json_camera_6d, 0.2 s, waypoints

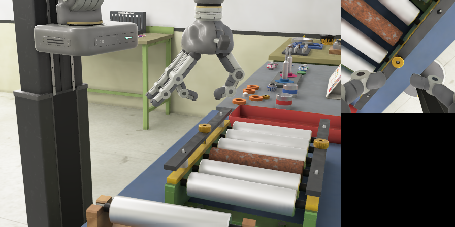R 80 -35 940, -1 96 29, -97 6 -22, 38, tips 0 -32 158, 30 120 161, 0 29 160, -30 120 161. Base. Camera 1248, 1 -96 -29
{"arm": {"position": [0.080, -0.035, 0.940], "rotation": [0.226, 0.286, -0.931, -0.974, 0.059, -0.218], "gripper": 0.038, "thumb": [0.000, -0.032, 0.158], "index": [0.030, 0.120, 0.161], "middle": [0.000, 0.029, 0.160], "ring": [-0.030, 0.120, 0.161]}, "base": [0.000, 0.000, 0.000]}

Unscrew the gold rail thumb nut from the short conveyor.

{"arm": {"position": [0.079, -0.033, 0.941], "rotation": [-0.174, 0.282, -0.944, -0.985, -0.056, 0.165], "gripper": 0.038, "thumb": [0.000, -0.032, 0.158], "index": [0.030, 0.124, 0.157], "middle": [0.000, 0.029, 0.161], "ring": [-0.030, 0.124, 0.157]}, "base": [0.000, 0.000, 0.000]}
